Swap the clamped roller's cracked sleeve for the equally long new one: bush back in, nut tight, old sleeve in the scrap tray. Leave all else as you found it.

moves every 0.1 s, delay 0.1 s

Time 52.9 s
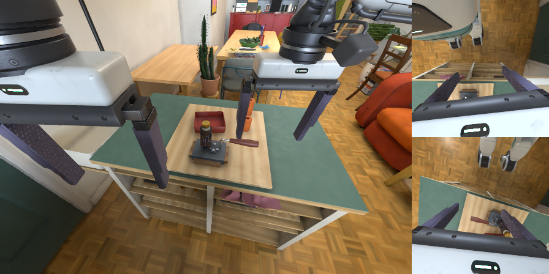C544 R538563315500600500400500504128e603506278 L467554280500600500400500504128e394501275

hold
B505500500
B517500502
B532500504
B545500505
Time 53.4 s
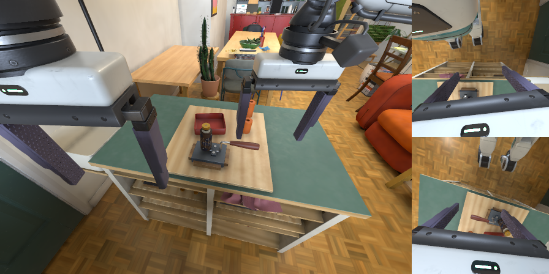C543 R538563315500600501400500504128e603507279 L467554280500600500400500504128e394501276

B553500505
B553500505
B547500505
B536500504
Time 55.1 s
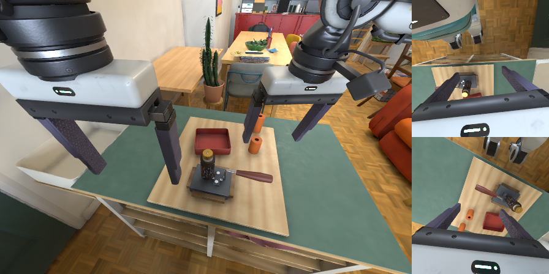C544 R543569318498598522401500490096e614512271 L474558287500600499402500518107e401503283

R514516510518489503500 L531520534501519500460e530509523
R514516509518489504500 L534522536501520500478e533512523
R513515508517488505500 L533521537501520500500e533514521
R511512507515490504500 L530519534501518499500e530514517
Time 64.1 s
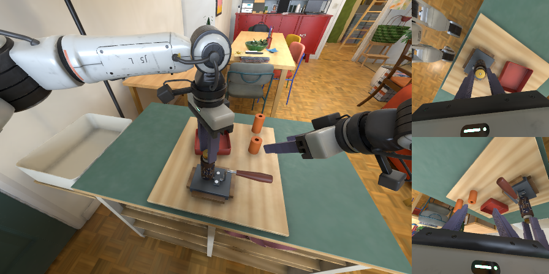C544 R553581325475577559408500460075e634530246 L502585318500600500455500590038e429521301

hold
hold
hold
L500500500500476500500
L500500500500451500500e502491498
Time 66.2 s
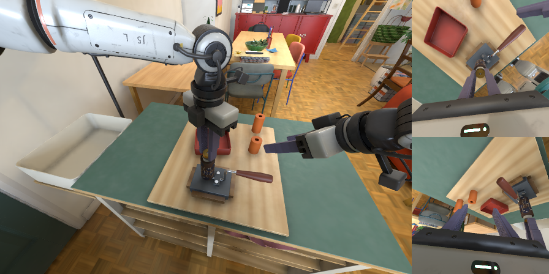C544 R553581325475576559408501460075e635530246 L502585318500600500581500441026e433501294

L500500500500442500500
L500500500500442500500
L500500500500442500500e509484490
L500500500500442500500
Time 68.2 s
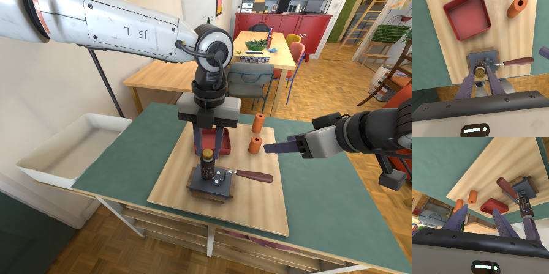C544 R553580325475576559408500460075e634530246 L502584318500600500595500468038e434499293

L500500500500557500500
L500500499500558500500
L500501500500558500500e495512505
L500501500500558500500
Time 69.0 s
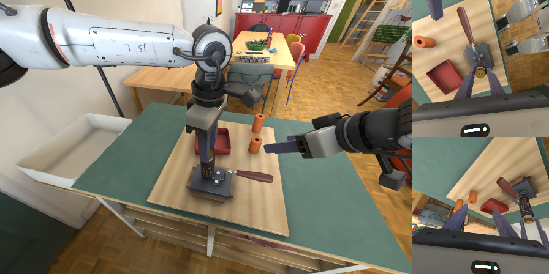C544 R553580325475577559408500460075e635530246 L502585318500600500442500418038e430511298

L500500500500558500500
L500500500500558500500
L500500500500558500500e499507502
L500500500500558500500
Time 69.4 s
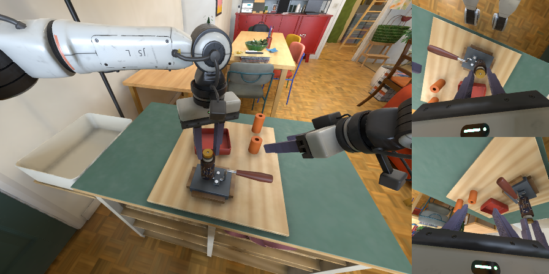C544 R553580325475576559408500460075e635530246 L502584318500600500402500481038e429515300

L500500500500558500500
L500500500500558500500
L500500500500558500500e501506502
L500500500500554501479
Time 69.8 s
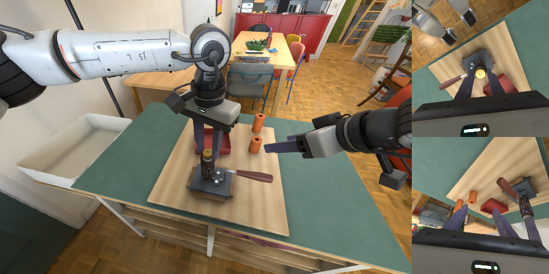C544 R553580325475576559408501460075e634530246 L502584318500600500430500571038e429519301

L500500500500535500500
L500500500500515500500
L500500500
hold
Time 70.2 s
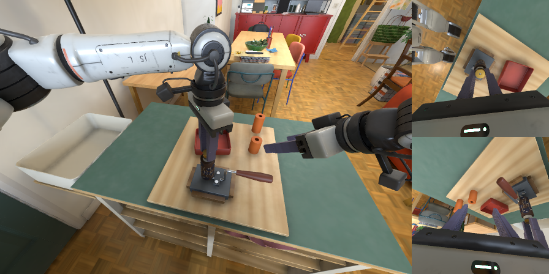C544 R553580325475576559408501460075e634530246 L502584318500600500457500590027e429521301

hold
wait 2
L500500500500476500500
L500500500500451500500
L500500500500443500500e501491498
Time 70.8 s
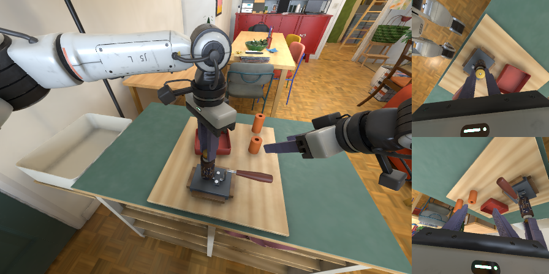C544 R553580325475576559408501460075e634530246 L502584318500600500428500569027e429520301

L500500500500442500500
L500500500500442500500
L500500500500442500500
L500500500500442500500e502489497
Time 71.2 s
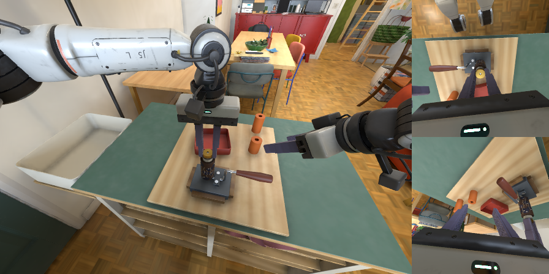C544 R553580325475576559408501460075e634530246 L502584318500600500401500489027e429516300

L500500500500442500500
L500500500500442500500
L500500500500442500500e503488496
L500500500500442500500
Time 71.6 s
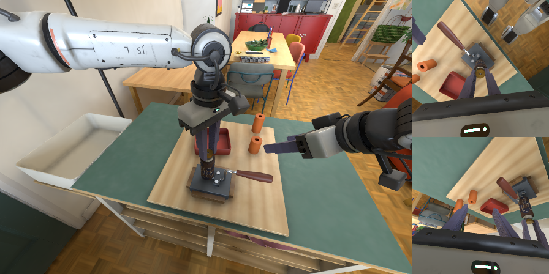C544 R553581325475576559408501460075e634530246 L502584318500600500436500423027e429513299

L500500500500442500500
L500500500500442500500
L500500500500442500500e504487495
L500500500500442500500
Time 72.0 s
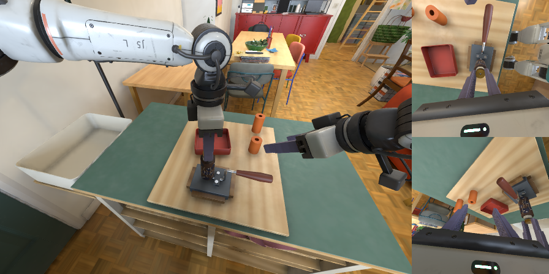C544 R553580325475576559408501460075e634530246 L502584318500600500517500402027e431508297

L500500500500442500500
L500500500500442500500e505486493
L500500500500442500500
L500500500500442500500
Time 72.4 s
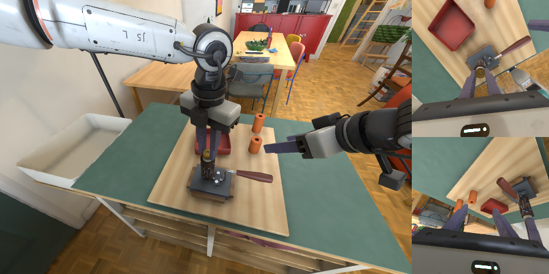C544 R553580325475577559408500460075e634530246 L502584318500600500587500450027e433502294

L500500500500442500500
L500500500500442500500e508484491
L500500500500442500500
L500500500500442500500
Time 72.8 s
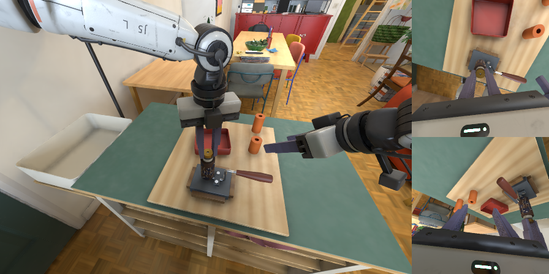C544 R553580325475576559408501460075e634530246 L502584318500600500589500545027e437494290

L500500500500442500500
L500500500500442500500
L500500500500446500512
L500500500500465500500
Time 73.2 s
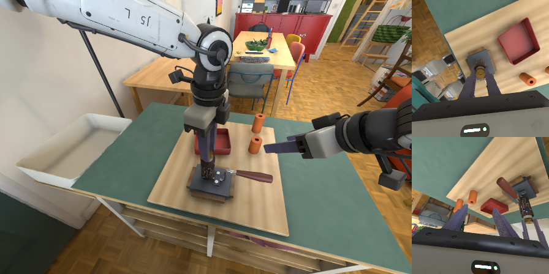C544 R553581325475576559408501460075e634530246 L502584318500600500525500597027e441488286

L500500500500489500500
L500501500500520500500e499503502
L500500500500546500500
L500500500500557500500
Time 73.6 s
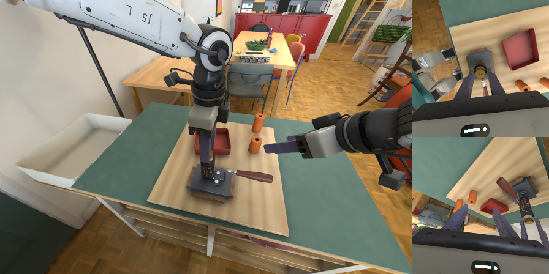C544 R553580325475576559408500460075e634530246 L502584318500600500546500589039e440489286

L500500500501558500500
L500500500501557500500
L500500500500558500500
L500500501500558500500
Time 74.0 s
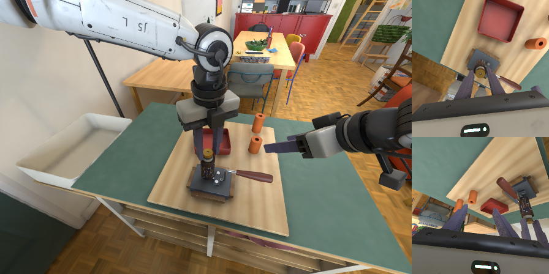C544 R553580325475576559408500460075e634530246 L502584318500600500594500533039e436494290

L500500501500558500500
L500500500500558500500e495512507
L500500500500558500500
L500500499500558500500
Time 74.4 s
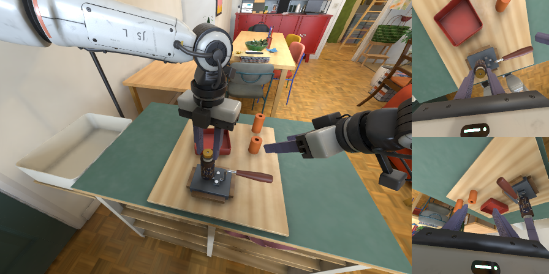C544 R553580325475576559408501460075e634530246 L502584319500600500579500439039e432502295

L500500500500557500500
L500500500500557500500
L500500500500558500500e498510504
L500501500500558500500
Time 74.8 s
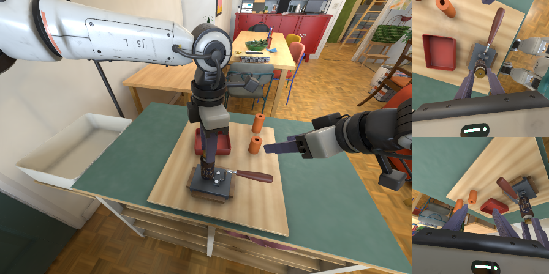C544 R553581325475577559408500460075e634530246 L502584318500600500504500400039e431508297

L500500500500558500500
L500500500500558500500
L500500500500558500500
L500500500500558501500e500508503
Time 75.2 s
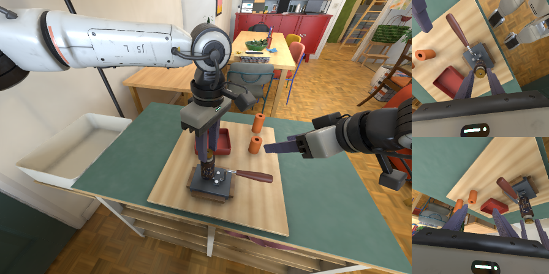C544 R553580325475576559408500460075e634530246 L502584318500600500434500425039e430512298

L500500500500558501500
L501500500500558500500
L500501500500558500500
L500500500500558500500e500507502
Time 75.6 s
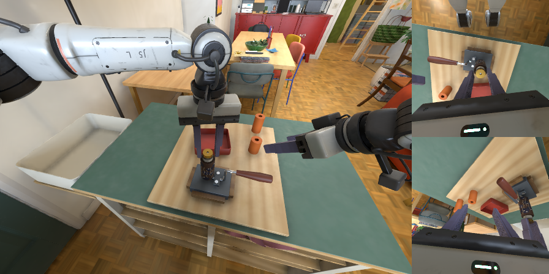C544 R553581325475576559408501460075e634530246 L502584318500600500401500514039e429518300

L500500500500558500500
L500500500500558500500
L500500500500554501479
L500500500500535501500
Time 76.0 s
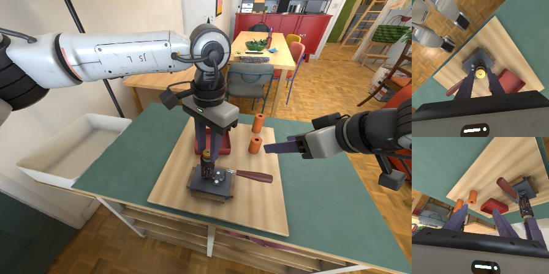C544 R553581325475577559408501460075e635530246 L502584319500600500445500584039e429521301

L500500499500515500500
hold
L500500500
hold
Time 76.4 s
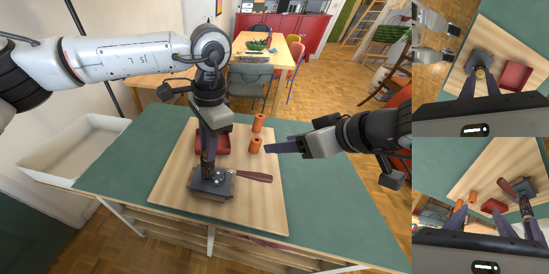C544 R553581325475576559408500460075e634530246 L502584318500600500457500590027e429522301

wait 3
L500500500500476500500e500493498
L500500500500452500500
L500500500500443500500
L500500500500442500500
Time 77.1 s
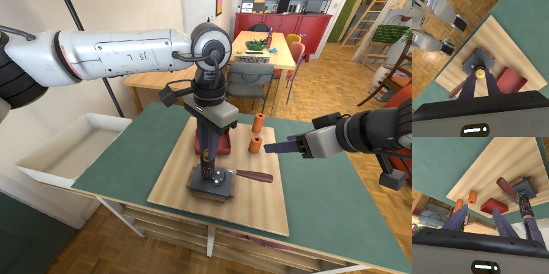C544 R553580325475576559408500460075e634530246 L502584318500600500421500561027e429518301

L500500500500442500500
L500500500500442500500e501489497
L500500500500442500500
L500500500500442500500
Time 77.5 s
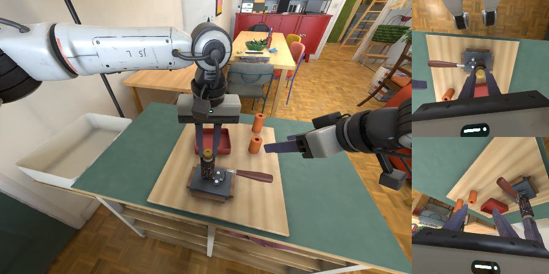C544 R553580325475576559408501460075e634530246 L502584318500600500401500490027e429516300

L500500500500442500500
L500500500500442500500e502488496
L500500500500442500500
L500500500500442500500
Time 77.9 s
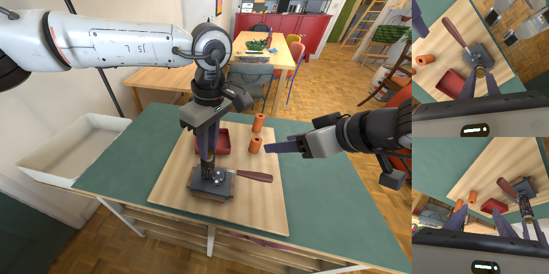C544 R553580325475576559408501460075e634530246 L502584318500600500454500411027e430510298

L500500500500442500500
L501500500500442500500e504487495
L501500500500442500500
L500500500500442500500
